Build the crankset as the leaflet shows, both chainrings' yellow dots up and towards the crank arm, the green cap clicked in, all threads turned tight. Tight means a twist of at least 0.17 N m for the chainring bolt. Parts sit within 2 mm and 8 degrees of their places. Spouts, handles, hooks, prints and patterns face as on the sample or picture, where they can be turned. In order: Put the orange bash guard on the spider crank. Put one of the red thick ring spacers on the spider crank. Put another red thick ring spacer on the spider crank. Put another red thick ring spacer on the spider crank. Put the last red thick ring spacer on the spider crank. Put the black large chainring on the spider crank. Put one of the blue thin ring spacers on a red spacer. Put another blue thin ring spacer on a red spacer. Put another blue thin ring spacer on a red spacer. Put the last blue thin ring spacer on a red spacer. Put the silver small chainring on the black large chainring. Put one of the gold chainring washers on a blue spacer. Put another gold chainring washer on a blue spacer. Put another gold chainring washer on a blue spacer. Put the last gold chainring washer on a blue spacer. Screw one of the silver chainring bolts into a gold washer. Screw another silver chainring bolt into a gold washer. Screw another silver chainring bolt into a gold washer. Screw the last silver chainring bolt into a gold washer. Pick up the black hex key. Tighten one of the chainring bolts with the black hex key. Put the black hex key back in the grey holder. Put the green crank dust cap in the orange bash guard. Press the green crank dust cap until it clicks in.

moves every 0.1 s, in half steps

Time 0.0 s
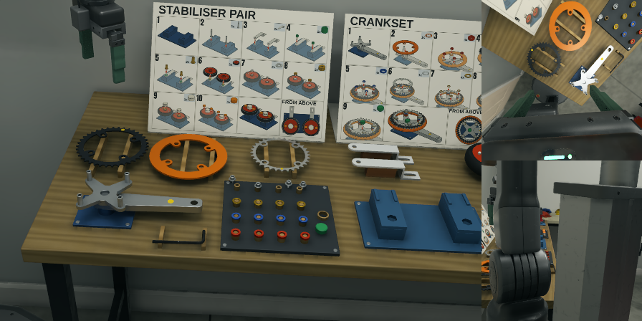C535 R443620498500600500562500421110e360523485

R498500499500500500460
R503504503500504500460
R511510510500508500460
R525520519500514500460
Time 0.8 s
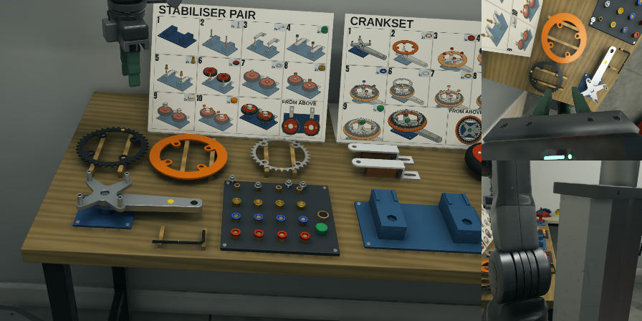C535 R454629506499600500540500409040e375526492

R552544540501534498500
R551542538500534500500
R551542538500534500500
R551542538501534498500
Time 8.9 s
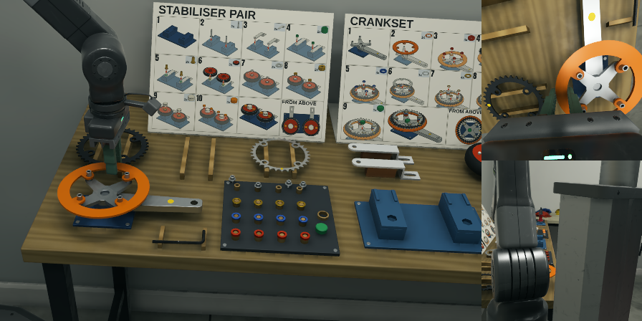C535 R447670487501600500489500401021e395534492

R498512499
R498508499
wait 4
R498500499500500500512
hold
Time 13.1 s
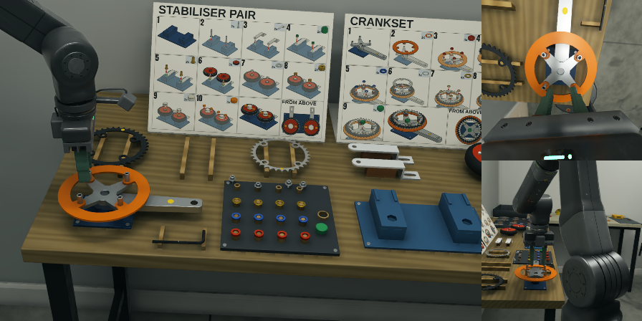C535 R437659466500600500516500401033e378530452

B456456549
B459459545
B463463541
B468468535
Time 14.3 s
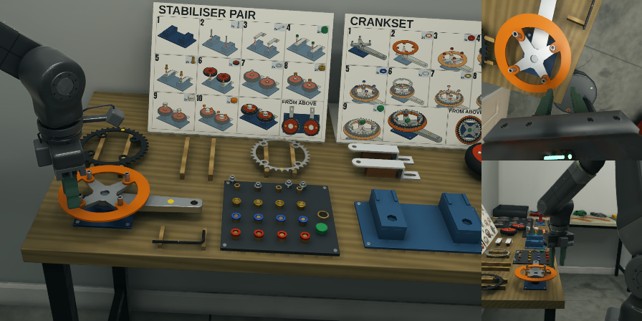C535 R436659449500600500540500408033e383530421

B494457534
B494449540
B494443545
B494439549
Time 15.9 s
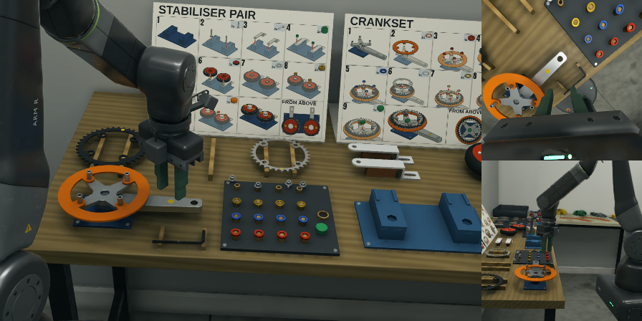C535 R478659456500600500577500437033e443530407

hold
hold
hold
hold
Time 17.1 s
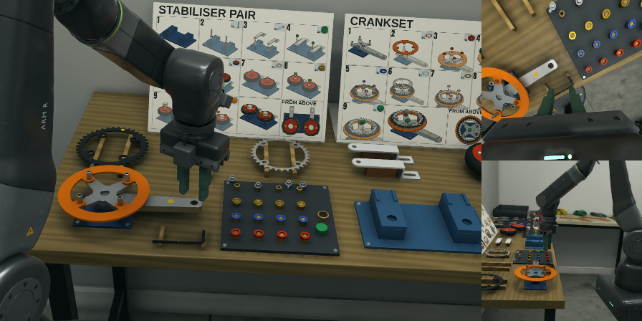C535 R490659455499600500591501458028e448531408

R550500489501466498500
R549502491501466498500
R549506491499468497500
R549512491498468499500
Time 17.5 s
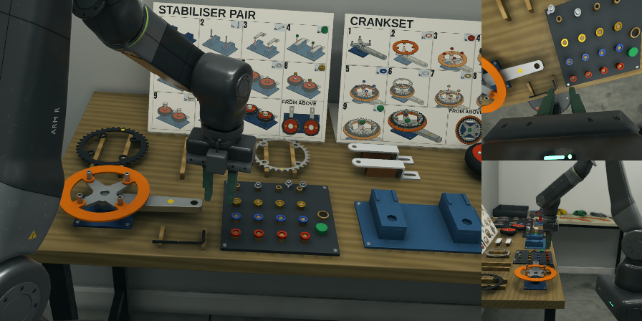C535 R501660453500600500599500483028e454533410

R543522491500470500500
R536532493500476500500
R520544496501486498500
R505550497
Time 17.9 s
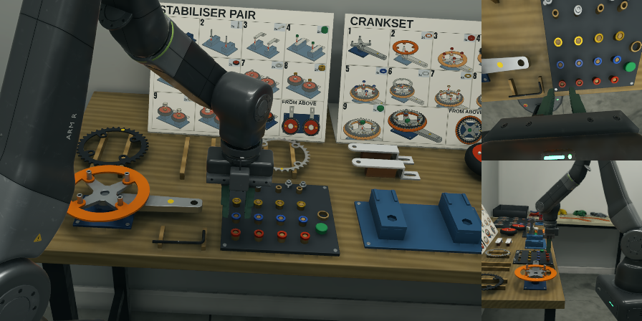C535 R508668452500600500600500498028e461537415

R499540497
R498524499500500500500
R498512499
hold
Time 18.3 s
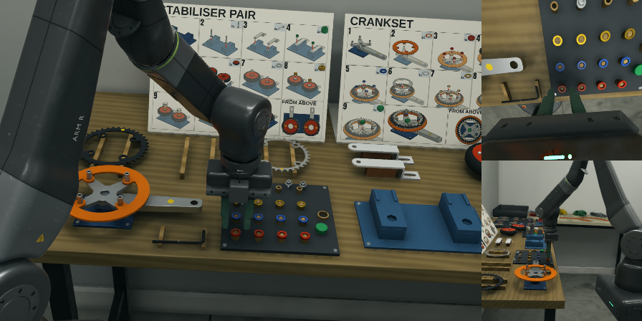C535 R508674452500600500600500498028e464540419

hold
hold
R499500497
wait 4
R496498499
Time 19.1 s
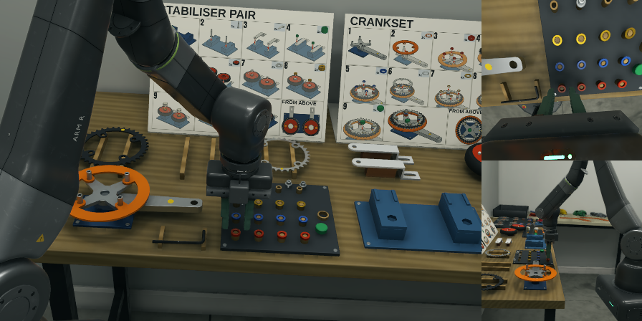C535 R508674452500600500600500498028e464540419

hold
R496496499
hold
hold
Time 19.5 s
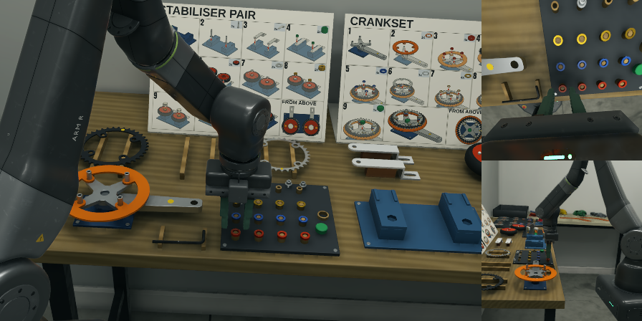C535 R507673452500600500600500498028e464540419

hold
R498508499
R500518500
R500522500
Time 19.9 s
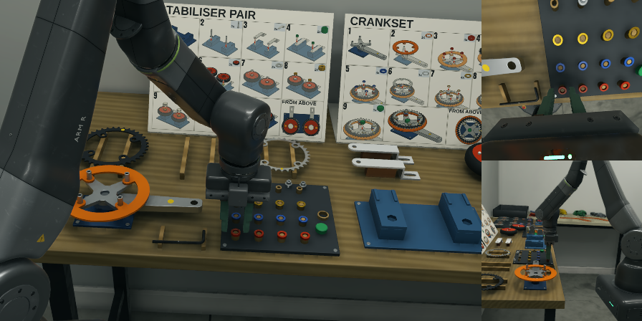C535 R508676452500600500600500498028e465541420

R500518500
R498510499
hold
hold
R499498497500500500484
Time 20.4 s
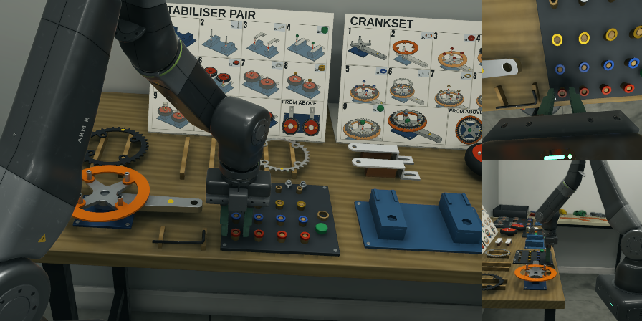C535 R508678452500600500600500498028e466543422

hold
hold
hold
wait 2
R498496499
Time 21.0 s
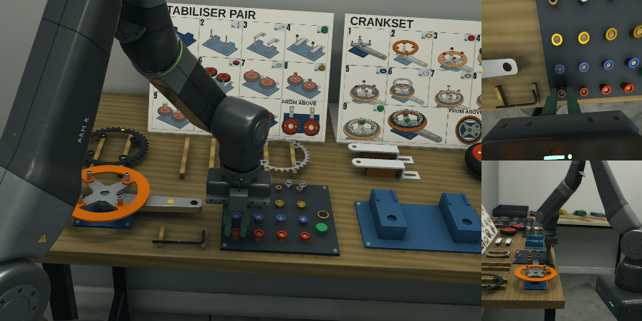C535 R508678452500600500600500498017e466543422

R498488499
R496474499
R487454502
R472438508
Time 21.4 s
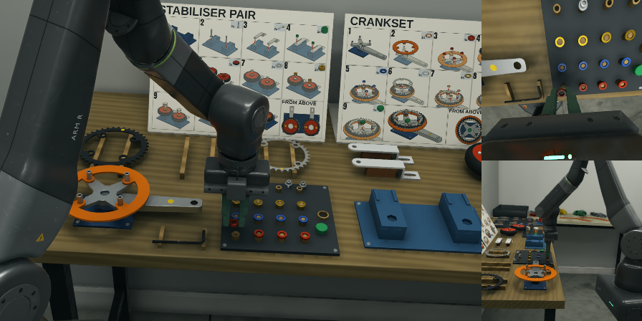C535 R506671453500600500600500498017e463540419

R448438516
R427448524
R415462529
R410476531
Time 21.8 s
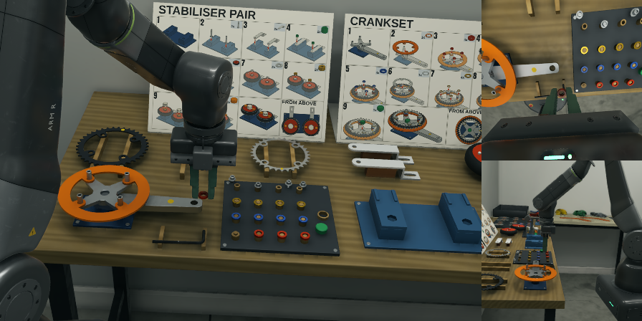C535 R490661459500600500600500498017e451533413

R405486532
R405490532
R405494532
R405498532
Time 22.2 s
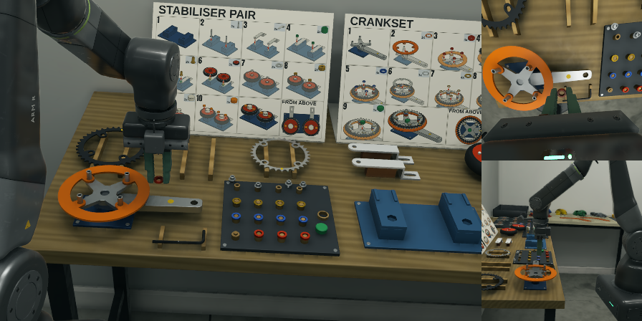C535 R469659466500600500600500498017e440531412

R405500534
R406500534
R407500532
R408500530
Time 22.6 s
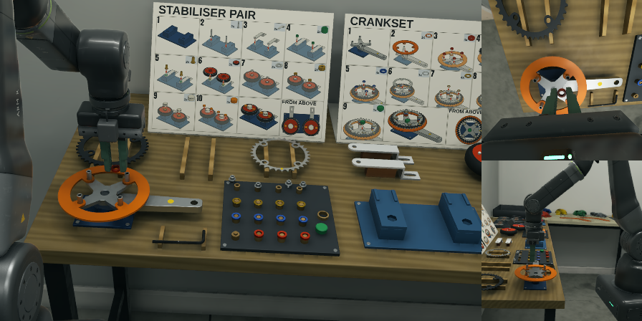C535 R448659473500600500600500498017e432531414

R419502528
R436506523
R460510514
R482512504
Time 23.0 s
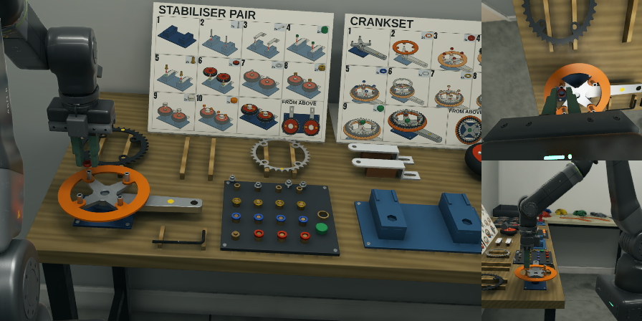C535 R436661478500600500600500498017e425533417

R496508501
hold
R501500498
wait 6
R503498497
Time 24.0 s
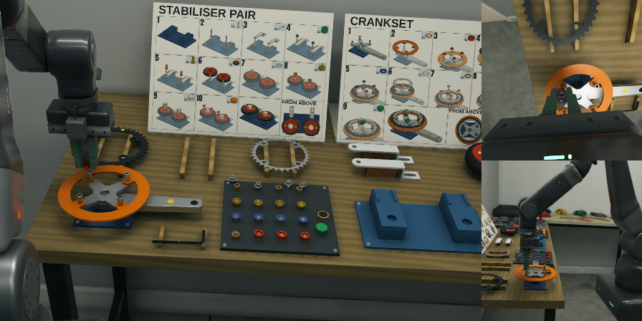C535 R436662478500600500600500498017e425533418

hold
R501500498
hold
hold
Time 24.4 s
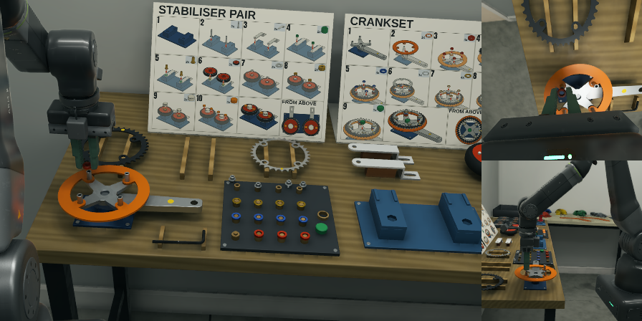C535 R436662478500600500600500498017e425534418

R501504498
R503510499
R503514499
R500514500
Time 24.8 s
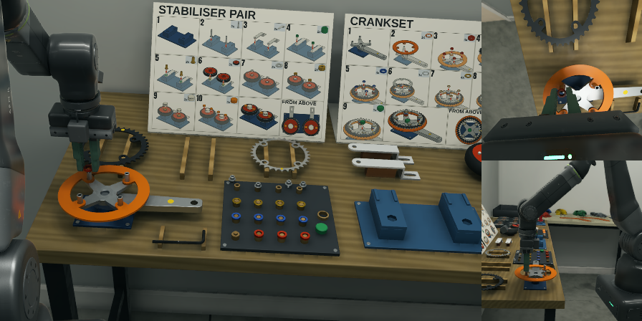C535 R436664478500600500600500498017e425534420

R501514498
R501516498
R501518498
R501516498
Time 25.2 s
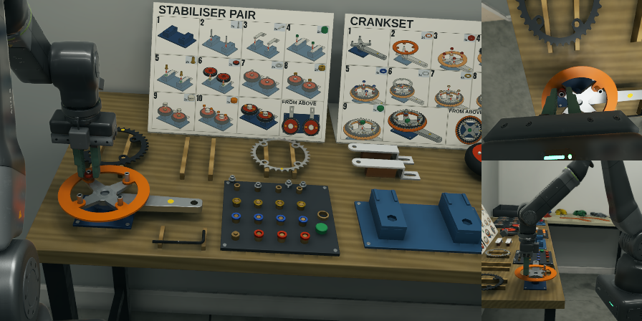C535 R436668478500600500600500498017e425536423

R501508498
R501502498
hold
hold
R501498498501500498510
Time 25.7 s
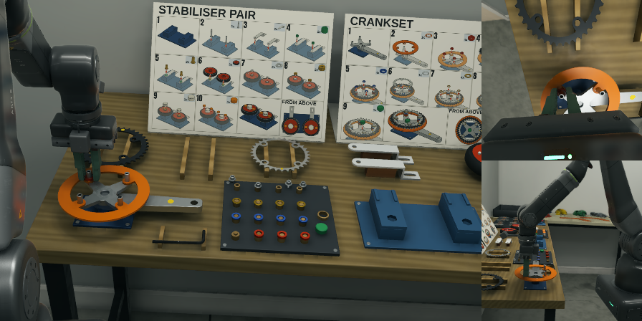C535 R436669478500600500600500498017e425536424

R501498498501500498508
hold
hold
R501492498
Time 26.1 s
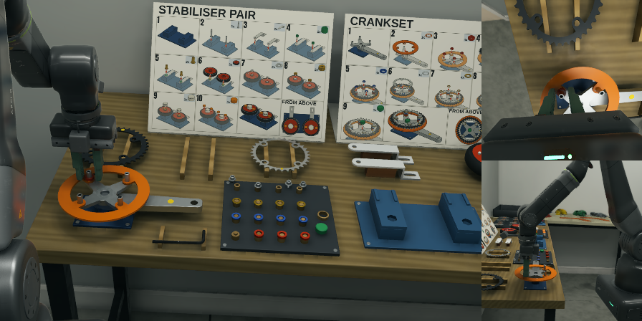C535 R436669478501600500600499498025e425536424

R499482497
R506468496
R520458492
R543460485500500500503
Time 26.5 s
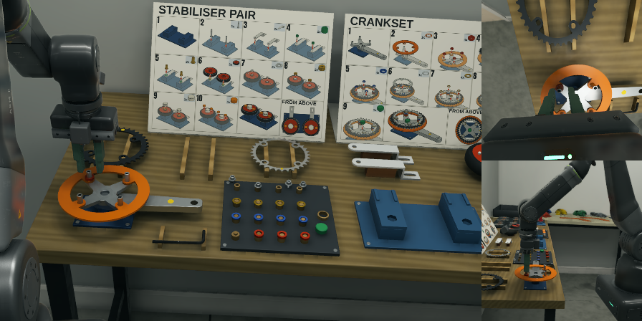C535 R437664478501600500600499498025e426534419

R571472475
R592484470
R600494466
R600498466500500500500
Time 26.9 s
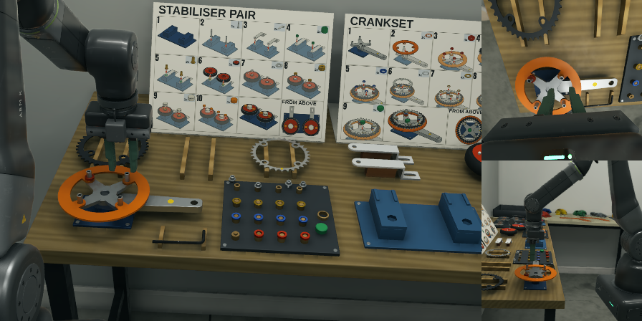C535 R457659472500600500600500498028e434531414

R598500465
R597500467
R599500468
R599500468
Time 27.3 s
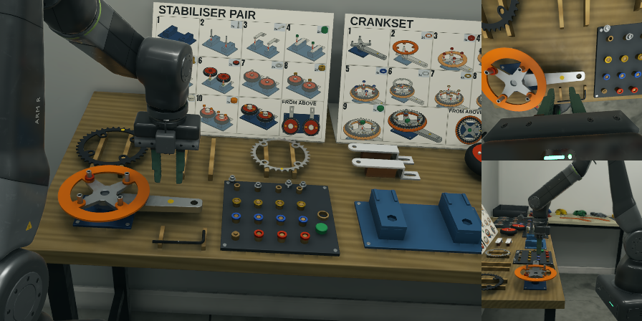C535 R479659464500600500600500498028e444532413

R600500466
R598504465
R597508467
R592516470
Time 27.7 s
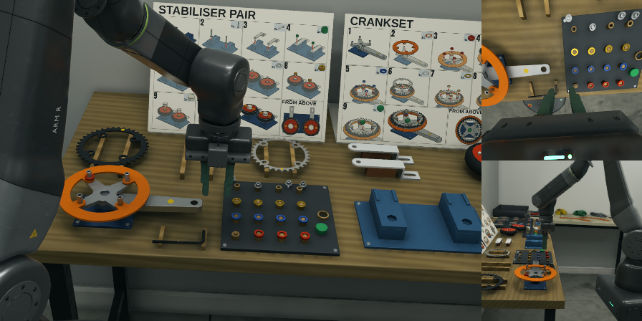C535 R498660458499600500600501498028e455534413

R583524473
R566534478
R548546482
R529546489
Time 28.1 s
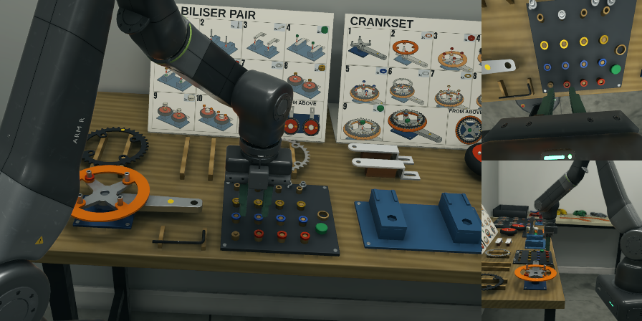C535 R517668452500600500600500498028e467540416

R513536494
R503520497
R498508499
hold
